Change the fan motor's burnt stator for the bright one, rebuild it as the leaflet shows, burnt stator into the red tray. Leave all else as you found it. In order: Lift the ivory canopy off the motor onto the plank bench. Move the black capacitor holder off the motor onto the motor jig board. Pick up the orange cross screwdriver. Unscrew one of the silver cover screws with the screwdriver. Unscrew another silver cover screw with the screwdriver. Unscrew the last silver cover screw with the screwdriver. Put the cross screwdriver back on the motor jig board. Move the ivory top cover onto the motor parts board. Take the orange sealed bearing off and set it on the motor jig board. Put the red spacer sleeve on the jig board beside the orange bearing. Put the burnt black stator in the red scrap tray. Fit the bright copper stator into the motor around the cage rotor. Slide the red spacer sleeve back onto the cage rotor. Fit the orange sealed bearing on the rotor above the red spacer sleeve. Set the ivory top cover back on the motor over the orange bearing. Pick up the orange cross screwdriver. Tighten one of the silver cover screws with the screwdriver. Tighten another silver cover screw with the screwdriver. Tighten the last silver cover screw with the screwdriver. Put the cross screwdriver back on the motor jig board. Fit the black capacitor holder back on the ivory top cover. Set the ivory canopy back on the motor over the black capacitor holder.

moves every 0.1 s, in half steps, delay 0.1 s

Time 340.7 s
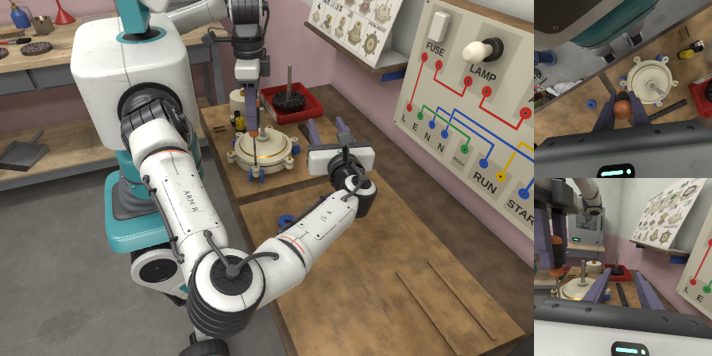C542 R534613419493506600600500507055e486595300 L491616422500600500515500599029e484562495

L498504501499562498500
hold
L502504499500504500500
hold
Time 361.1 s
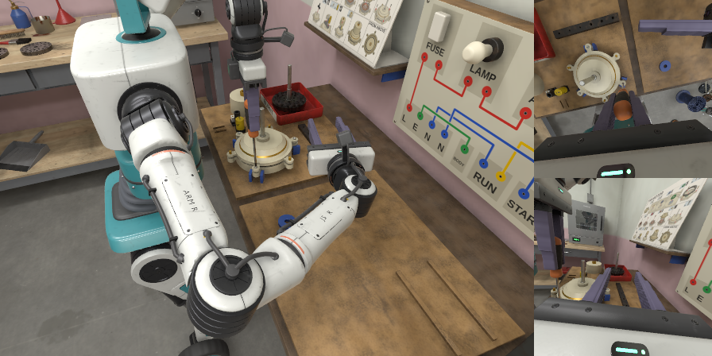C542 R534613419493506600600500507055e486595300 L491616422501600500514500401029e468533492

L502508501499608502500e527542515
L501508504498608501500e525540514
L500508500500610500500e522538510
L500508500500610500500e523538506
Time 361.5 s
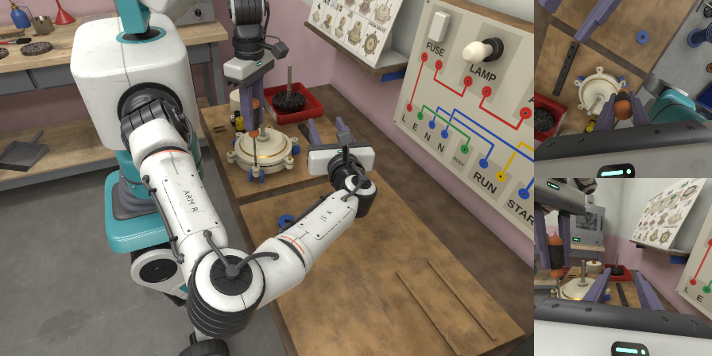C542 R534613419493506600600500507055e486595300 L491616422500600500446500416029e474541495

L500506500500608500500e521538506
L500506500500608500500
L500506500500610500500
L500506500500610500500e511524503
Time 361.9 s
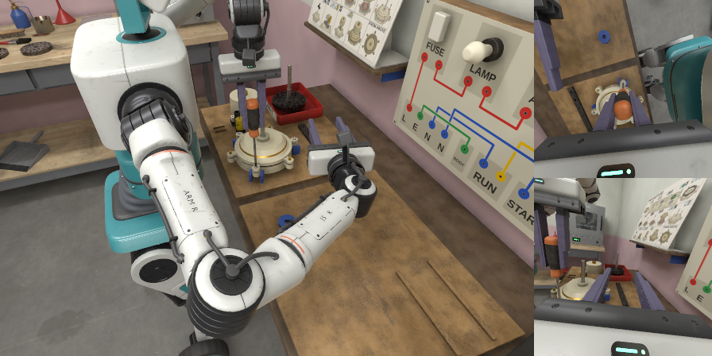C542 R534613419493506600600500507055e486595300 L491616422500600500400500490029e478548496

L500506500500608500500e507516502
L500506500500608500500
L500506500500610500500e511530503
L501506502498610501500
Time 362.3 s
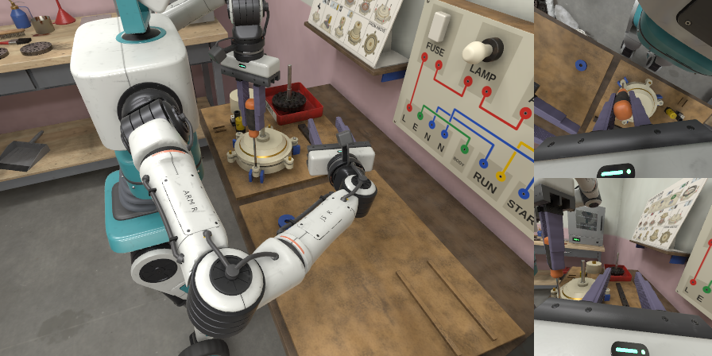C542 R534613419493506600600500507055e486595300 L491616422500600500424500565029e481553496

L501506502498608501500
L500506500500608500500e510528499
L500506500500608500500
L500506500500608500500
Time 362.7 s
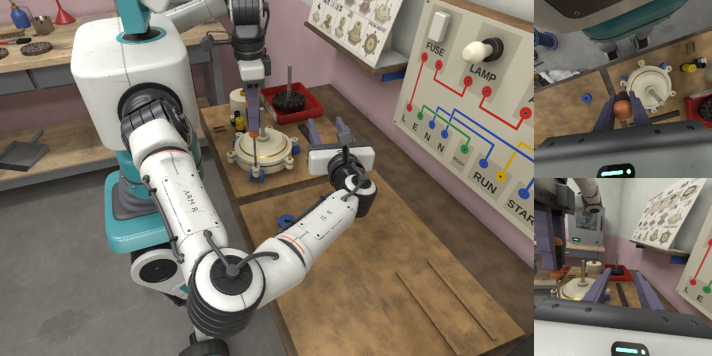C542 R534613419493506600600499507055e486595300 L491616422500600500495500600029e483559496

L500506500500602500500
L500500500500566500500
L500494500500518500500
L501492502498460501500
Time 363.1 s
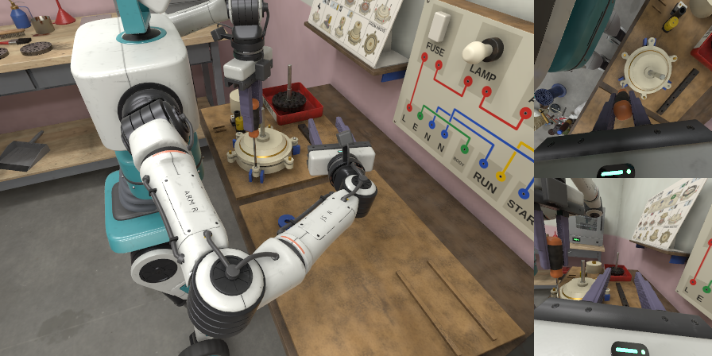C542 R534613419493506600600500507055e486595300 L491616422500600500550500587029e484564495

L500494500500416500500
L502498499501398502500
L500500500500394500500
L501500502500392500500
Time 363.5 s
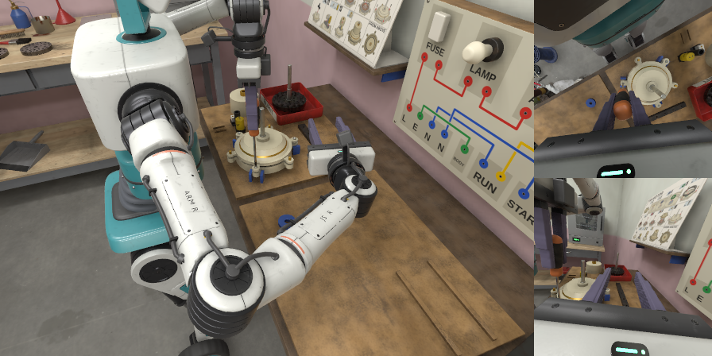C542 R534613419493506600600500507055e486595300 L491615422500600500491500600029e484561496

L500500500500394500500e490472503
L500500500500394500500
L500500500500394500500
L502500499501394502500e487470500
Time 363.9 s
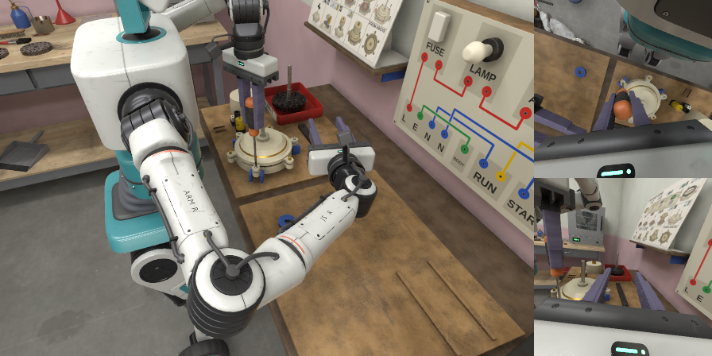C542 R534613419493506600600500507055e486595300 L491615422500600500428500570029e482556496

L502498499501394502500
L501498502500394500500
L501500502500394500500e484468501
L498500501500394500500
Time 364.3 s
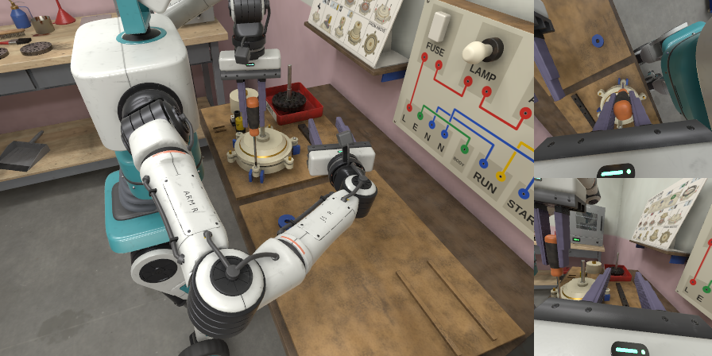C542 R534613419493506600600500507055e486595300 L492615422500600500401500486029e479550496

L498500501500394500500
L498500501500394500500e481464493
L500498500500394500500
L500498500500394500500
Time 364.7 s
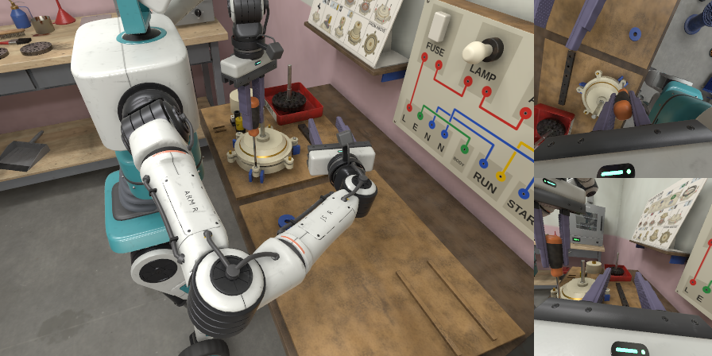C542 R534613419493506600600500507055e486595300 L491615422500600500441500419029e475542496

L501500498501394502500e478466488
L499500498500394500500
L500500500500394500500
L498500501500394500500e471462486
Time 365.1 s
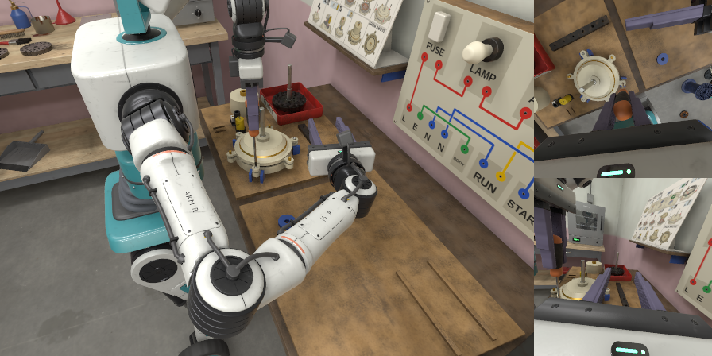C542 R534613419493506600600500507055e486595300 L491615422500600500508500400029e470535493

L500500500500394500500
L500498500500394500500
L500498500500400500500e469466478
L500500500500438500500
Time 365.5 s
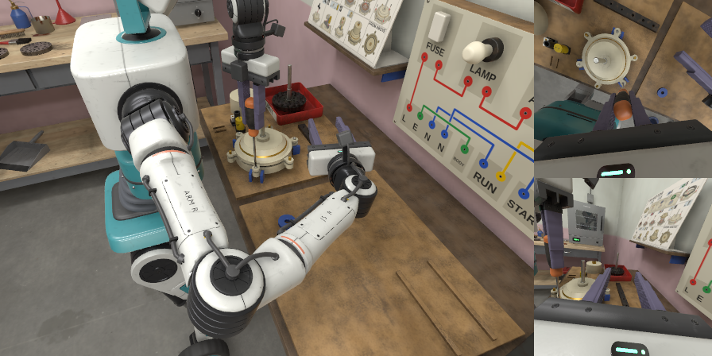C542 R534613419493506600600500507055e486595300 L491615422500600500577500437029e464527489

hold
L500500500500498500500
hold
hold
L500506500500498500500
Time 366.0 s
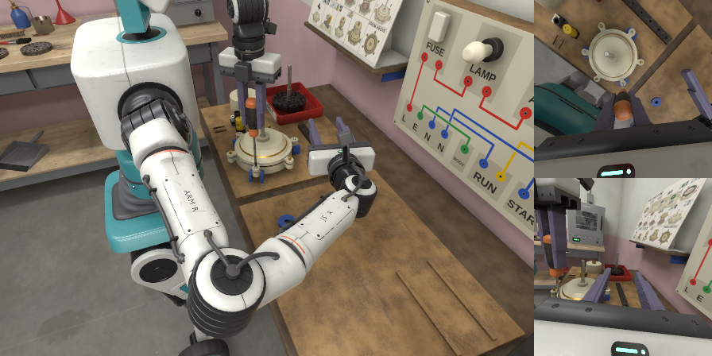C542 R534613419493506600600500507055e486595300 L491615422500600500592500460029e461524487

L500510500500506500500
L500508500500544500500
L496506501499586498500e523528522
L501506502498604501500
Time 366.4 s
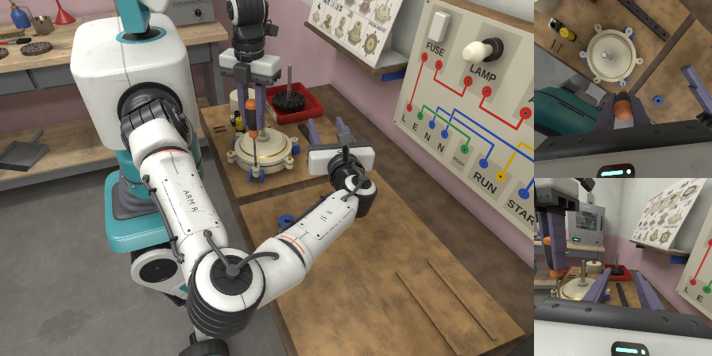C542 R534613419493506600600499507055e486595300 L491616422500600500586500449029e463526488

L502506499501608502500e532538524
L502506499501608502500
L500506500500608500500e528538519
L501506504498608501500
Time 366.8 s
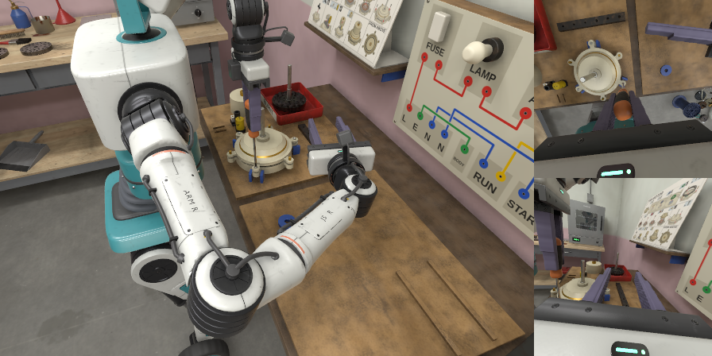C542 R534613419493506600600499507055e486595300 L491616422500600500524500403029e469533492

L500506500500608500500e523538516
L501506502500608500500
L501506502500608500500e521536508
L501506502500608500500
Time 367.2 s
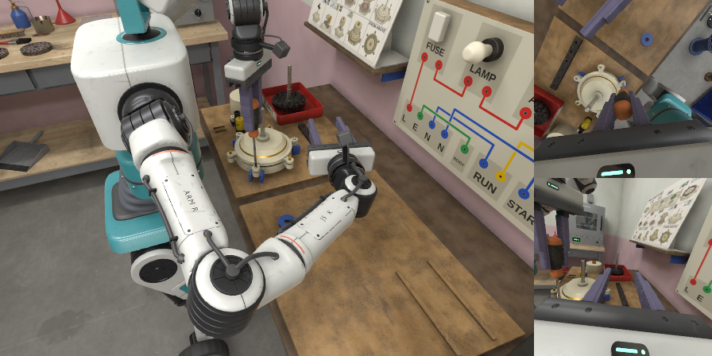C542 R534613419493506600600500507055e486595300 L491616422500600500446500416029e474541495

L501506502500608500500
L499506498502608499500e517534501
L499506498502608499500
L501506502500608500500
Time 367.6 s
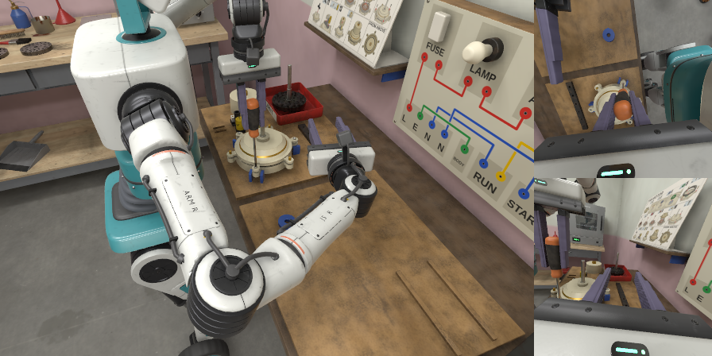C542 R534613419493506600600499507055e486595300 L491616422500600499404500471029e478549497

L502504499501608502500e513530502
L501504502500608500500
L500504500500608500500
L500504500500608500500e510528499
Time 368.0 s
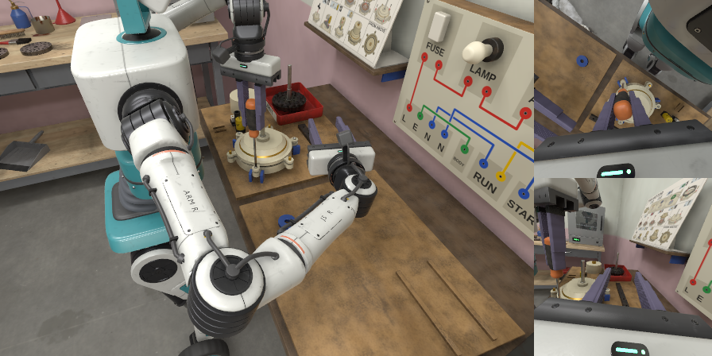C542 R534613419493506600600500507055e486595300 L491616422500600500418500557029e481555497

L500504500500608500500
L500504500500608500500
L500504500500608500500e508526500
L500504500500606500500e504514501
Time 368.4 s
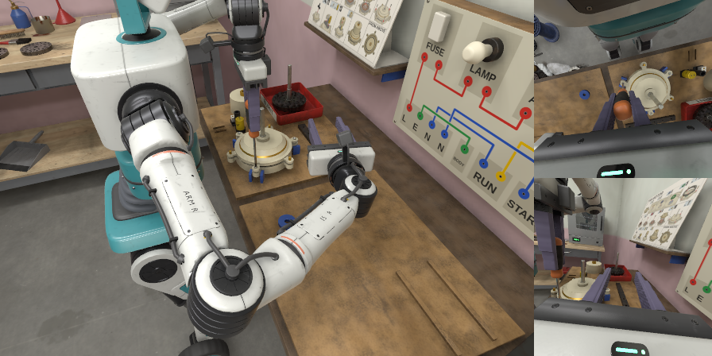C542 R534613419493506600600500507055e486595300 L491616422500600500475500597029e483561496

L500504500500600500500e499496502
L500498500500564500500
L500492500500516500500
L500490500500460500500e494480500
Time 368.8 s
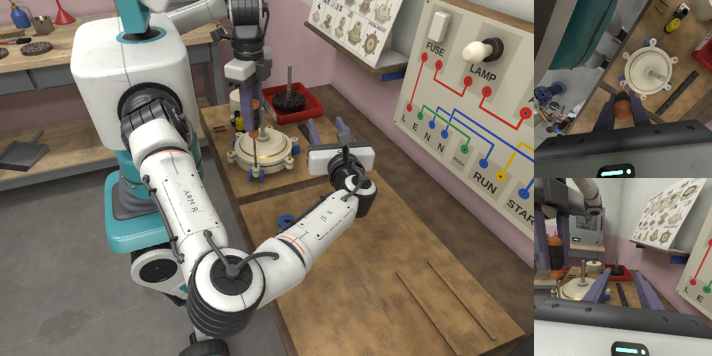C542 R534613419493506600600500507055e486595300 L491616422500600500549500587029e483562496

L500496500500416500500e490472503
L500498500500398500500
L502500499500394500500
L500500500500394500500e488472503
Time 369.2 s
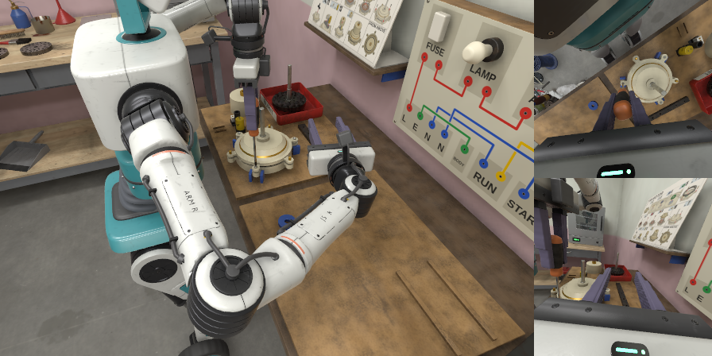C542 R534613419493506600600500507055e486595300 L491615422500600500500500600029e482557496

L500500500500394500500
L500498500500394500500e485468500
L500500500500394500500
L500500500500394500500
